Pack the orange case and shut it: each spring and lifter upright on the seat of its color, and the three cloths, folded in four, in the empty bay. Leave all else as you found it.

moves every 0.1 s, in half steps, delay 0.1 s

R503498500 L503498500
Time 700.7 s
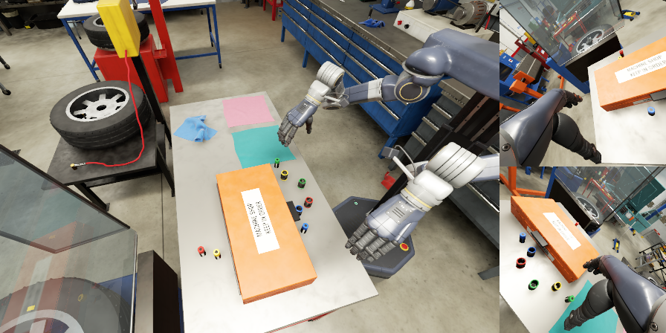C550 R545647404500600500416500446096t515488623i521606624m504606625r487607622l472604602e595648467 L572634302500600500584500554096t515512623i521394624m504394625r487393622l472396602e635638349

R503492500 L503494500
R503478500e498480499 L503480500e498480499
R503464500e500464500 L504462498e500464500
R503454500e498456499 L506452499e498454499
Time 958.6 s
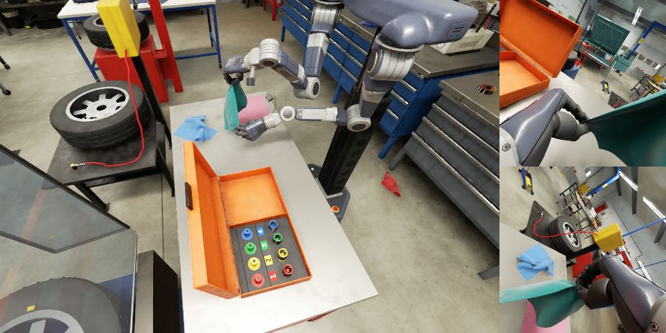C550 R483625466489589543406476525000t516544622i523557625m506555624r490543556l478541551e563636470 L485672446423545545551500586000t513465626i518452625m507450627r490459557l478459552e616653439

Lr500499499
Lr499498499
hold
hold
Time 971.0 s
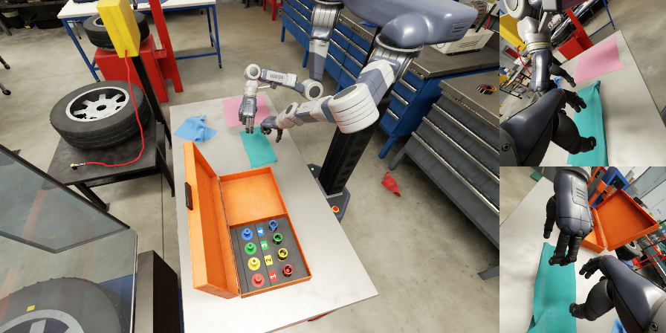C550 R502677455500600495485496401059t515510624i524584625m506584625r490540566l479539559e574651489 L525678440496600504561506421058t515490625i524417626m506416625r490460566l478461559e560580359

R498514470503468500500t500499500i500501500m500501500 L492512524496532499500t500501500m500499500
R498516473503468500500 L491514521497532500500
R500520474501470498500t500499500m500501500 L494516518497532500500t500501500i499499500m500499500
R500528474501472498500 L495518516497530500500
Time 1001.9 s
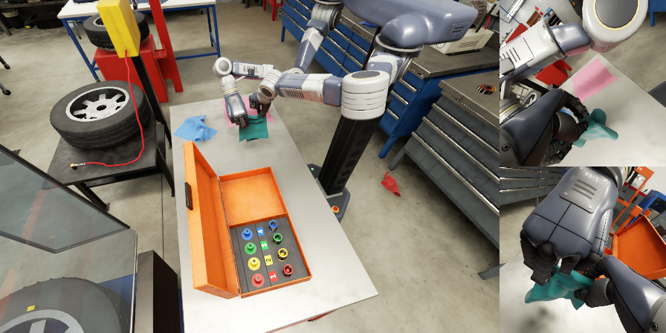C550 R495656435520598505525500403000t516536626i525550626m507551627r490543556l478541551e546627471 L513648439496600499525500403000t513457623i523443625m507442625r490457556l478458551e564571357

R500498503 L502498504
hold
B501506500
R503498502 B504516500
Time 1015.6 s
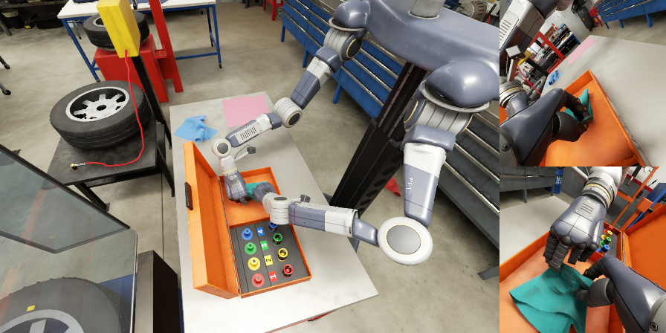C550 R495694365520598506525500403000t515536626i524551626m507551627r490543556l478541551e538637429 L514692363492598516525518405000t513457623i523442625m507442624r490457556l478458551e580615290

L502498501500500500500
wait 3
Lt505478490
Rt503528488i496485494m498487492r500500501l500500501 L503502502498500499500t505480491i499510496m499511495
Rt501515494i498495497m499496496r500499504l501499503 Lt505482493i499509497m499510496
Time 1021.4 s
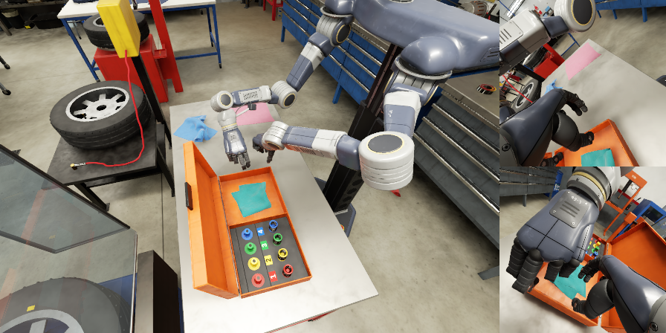C550 R494666395516599497525493403039t515520624i524574625m506574625r490541566l478539560e537637463 L516666402497600499524500403040t515481625i524426626m506425626r490460566l479461559e567583323

B484433500
B484432500
B484432500
B485433500
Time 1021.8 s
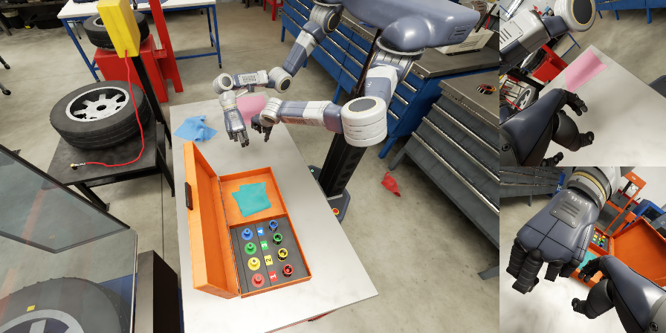C550 R493666426516599497525493403039t515520624i524574625m506574625r490541566l478539560e536637493 L515666432497600499524500403040t515481625i524426626m506425626r490460566l479461559e567583353

B485436500
B486439500
B486443500
B488448500
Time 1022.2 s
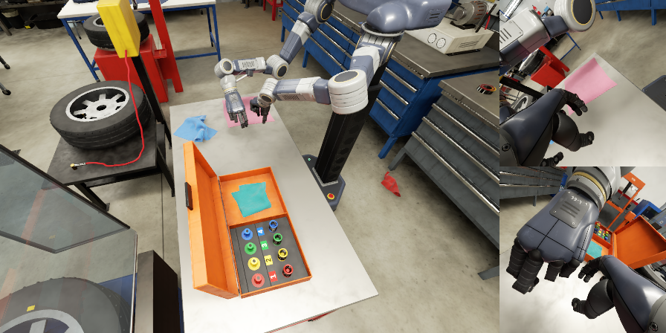C550 R492666455516599497525493403039t515520624i524574625m506574625r490541566l478539560e535637522 L514666462497600499524500403040t515481625i524426626m506425626r490460566l479461559e566583382

B489454500
B491460500
B492468500
B494476500
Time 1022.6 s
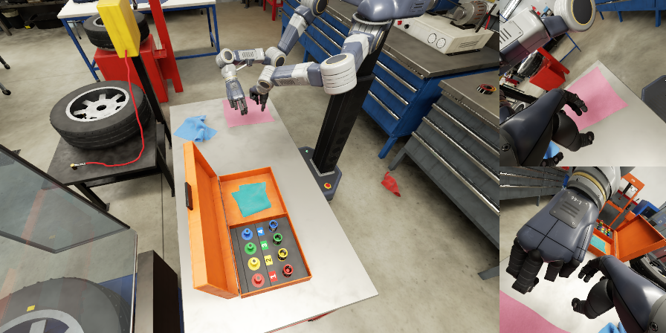C550 R491666477516599496525493403039t515520624i524574625m506574625r490541566l478539560e535637544 L514665483497600499524500403040t515481625i524426626m506425626r490460566l479461559e566583404

B496483500
B499491500
hold
hold
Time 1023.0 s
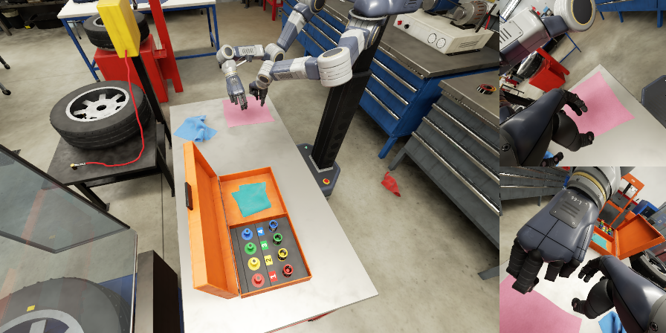C550 R491666485516599496525493403039t515520624i524574625m506574625r490541566l478539560e534637552 L514665491497600499524500403040t515481625i524426626m506425626r490460566l479461559e565583412

hold
hold
hold
hold
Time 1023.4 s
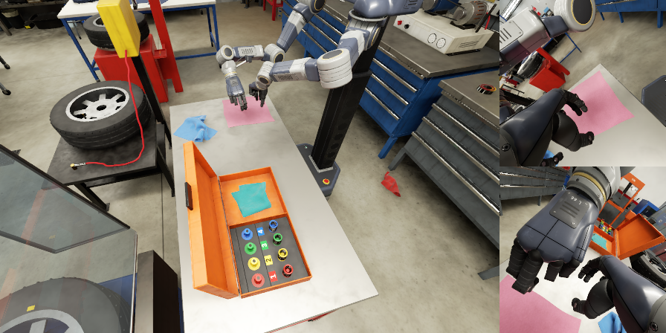C550 R491666484516599497525493403039t515520624i524574625m506574625r490541566l478539560e534637552 L514666490497600500524500403040t515481625i524426626m506425626r490460566l479461559e565583412

hold
hold
hold
R502498504
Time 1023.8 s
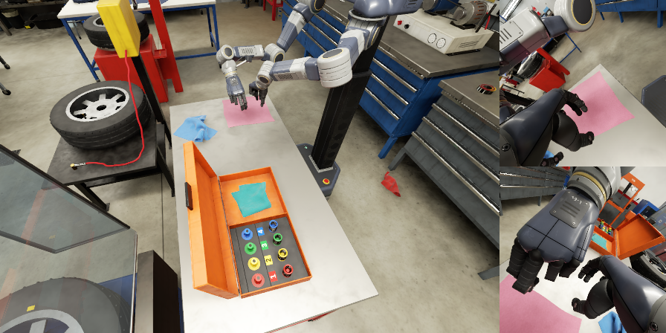C550 R491666484516599497525493403039t515520624i524574625m506574625r490541566l478539560e534637552 L514666491497600499524500403040t515481625i524426626m506425626r490460566l479461559e565583412

R500498516500508503500 L503500502500492500500
R495500529501516506500t500499500i500501500m500501500 L503502505501484498500t500501500i500499500m500499500
R492502542504524508500 L505504507501478498500
R491502551505528509500t500498500i500501500m500502500 L507506508500472497500t500502500i500498500m500499500
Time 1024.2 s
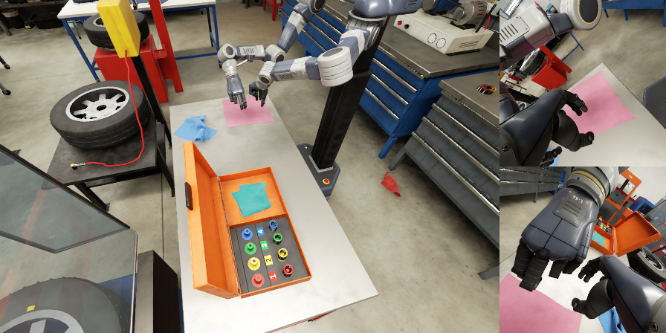C550 R490667487513599496519494402040t515520624i524574625m506574625r490541566l478539560e536639554 L514666491498600500530500405040t515481625i524426626m506425626r490460566l479461559e565582412

R491502557504532511500i500501500m500501500 L505508507500468497500
R491502557504532511500i500501500m500501500 L502508507501468498500m500499500
R492502552505528509500 L499508507500472500500
R494502546504526508500 L504512511500476497500
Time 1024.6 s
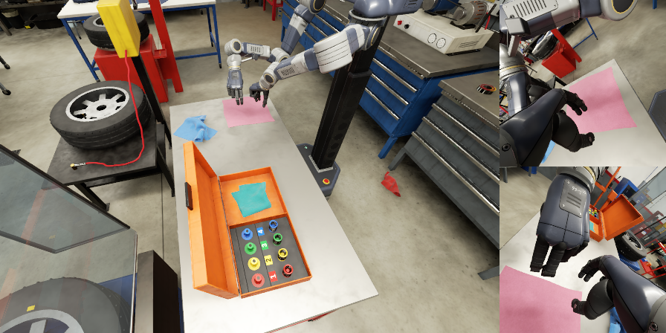C550 R488667498505600498496498400043t515518624i524576625m506576625r490541566l478539560e544646561 L514668492500600500551500414043t515482625i524424626m507424626r490460566l479461559e561571416

R496504535502520507500 L499506507501480498500
R499502517 L493498502e474460553
R502500504502502501500 L497498500499496502500e496496505
R502498497 Le503510490
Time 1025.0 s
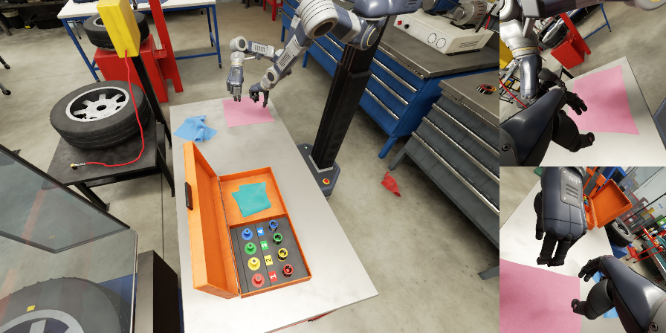C550 R486668506500600499482499402043t515518624i524576625m506576625r490541566l478539560e549650564 L514669493500600500562500421044t515483625i524424626m507424626r490460566l479461559e551555432

hold
hold
hold
hold
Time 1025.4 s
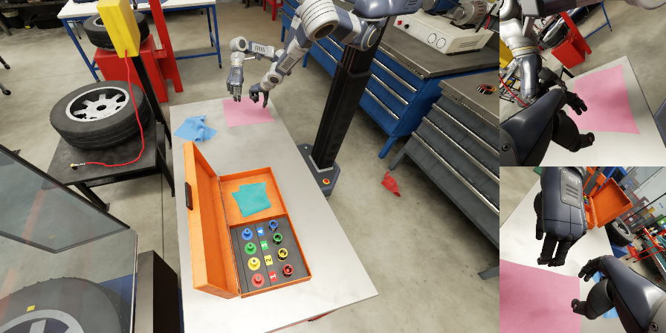C550 R486668505500600500482500402043t515518624i524576625m506576625r490541566l478539560e549650564 L514669492500600500562500422044t515483625i524424626m507424626r490460566l479461559e551556431

hold
hold
hold
hold
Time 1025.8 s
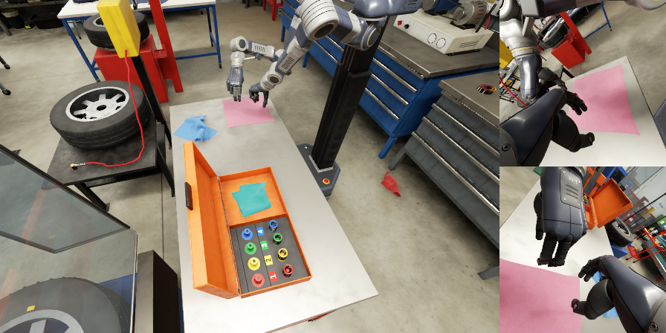C550 R486668505500600500482500402043t515518624i524576625m506576625r490541566l478539560e549650564 L514669493500600500562500422044t515483625i524424626m507424626r490460566l479461559e551556431

Le504510488
Le504510488
Le505512487
Le505512487
Le507512485
Le507514485
Le506514482
Le506516482
Le508516481
R503500510500506500500t500499501i500501500m500501500 L502500501500496500500t500501500i500499500m500499500e497504500
R501506531500518500500 L499506504500484500500e524564443
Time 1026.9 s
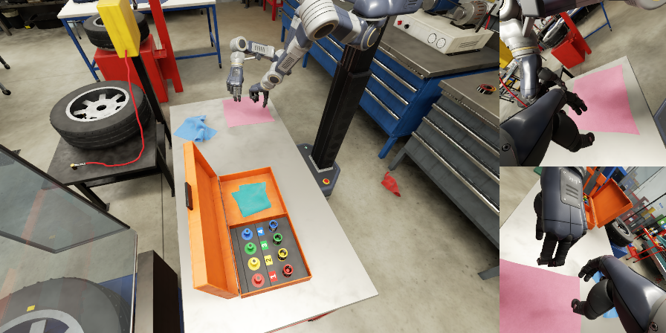C550 R486668506500600500482500402043t515518624i524576625m506576625r490541566l478539560e549650564 L514669493500600500562500422044t515483625i524424626m507424626r490460566l479461559e551556431

R500510548500530500500t500499500i500501500m500501500 L498510506500472500500
R502512555500534500500i500501500 L499514502498462496500t500501500i500499500
R505512555500534500500t500499500i500501500m500501500 L508524496495456491500t500501500m500499500
R507514553500534500500e523506510 L517530495494454485500e546646432
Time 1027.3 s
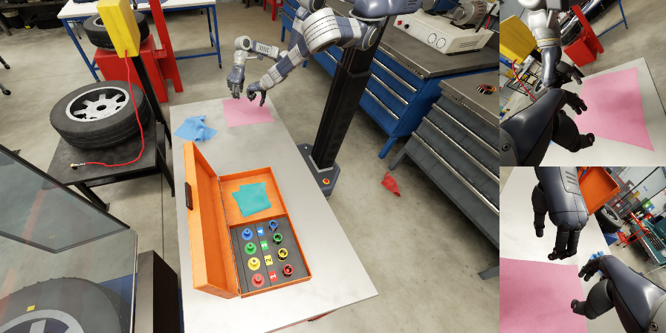C550 R486670516500600500461500408045t515517624i524577625m506577625r490541566l478539560e555653568 L508669495493600503573507432046t515483625i524423626m507423626r490460566l479461559e553563425

R507516553500534500500t500498500i500501500m500501500e545512517 L517528498497460485500t500502500i500499500e530616465
R505516555500534503500 L499516502498468496500
R504514556502534501500i500501500m500501500 L488512506499468502500i500499500m500499500
R505514555500534500500i500501500 L489514507499468502500i500499500
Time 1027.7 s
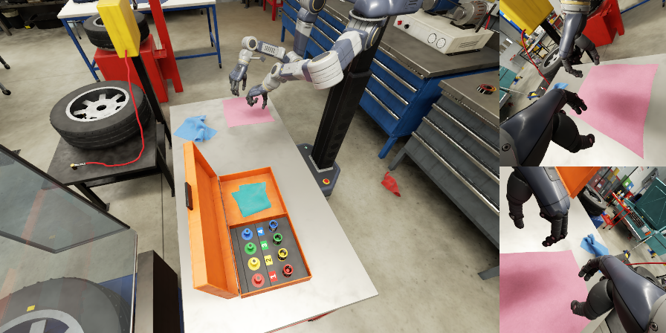C550 R487674527500600500439500421048t514515624i524578625m506578625r490541566l478539560e566656572 L510674494500600500590500456048t514485625i524422626m507422626r490460566l479461559e560587416

R506518551500534500500i500501500m500501500 L489516504499470502500
R508520542500532500500 L488518503500468500500
R507520533500532500500 L488520503500468500500e490544523
R506522528500534500500 L486522505499470502500e487542526
